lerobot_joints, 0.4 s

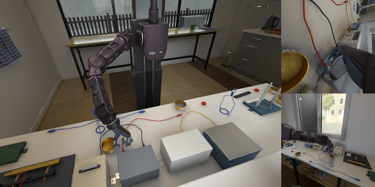R joints 70 51 -102 61 129 -32 -120, 587 -327 55, 55 -23 -80, 3 96 -26, 15, tips 14 20 90, 14 59 91, 5 36 62, -8 34 55, -18 33 50. Torso joints 730. Base. Camera 945 -302 616, -80 17 -58, 24 97 -4
{"j1.pos": 70.0, "j2.pos": 51.4, "j3.pos": -102.2, "j4.pos": 60.5, "j5.pos": 128.6, "j6.pos": -31.9, "j7.pos": -120.4, "grip.pos": 18, "thumb_x.pos": 14.0, "thumb_y.pos": 20.1, "thumb_z.pos": 90.5, "index_x.pos": 14.4, "index_y.pos": 58.7, "index_z.pos": 91.2, "middle_x.pos": 5.3, "middle_y.pos": 36.1, "middle_z.pos": 61.9, "ring_x.pos": -8.1, "ring_y.pos": 33.9, "ring_z.pos": 54.9, "little_x.pos": -17.7, "little_y.pos": 33.0, "little_z.pos": 49.5, "t1.pos": 730.3, "forward.pos": 0.0, "left.pos": 0.0, "turn_left.pos": 0.0}

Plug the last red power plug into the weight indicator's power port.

{"j1.pos": 84.4, "j2.pos": 54.9, "j3.pos": -120.8, "j4.pos": 74.0, "j5.pos": 122.0, "j6.pos": -25.3, "j7.pos": -82.6, "grip.pos": 17, "thumb_x.pos": 14.3, "thumb_y.pos": 21.0, "thumb_z.pos": 90.0, "index_x.pos": 14.6, "index_y.pos": 58.5, "index_z.pos": 91.4, "middle_x.pos": 5.3, "middle_y.pos": 36.1, "middle_z.pos": 62.0, "ring_x.pos": -8.0, "ring_y.pos": 34.0, "ring_z.pos": 54.6, "little_x.pos": -17.6, "little_y.pos": 33.0, "little_z.pos": 50.3, "t1.pos": 731.3, "forward.pos": 0.0, "left.pos": 0.0, "turn_left.pos": 0.0}
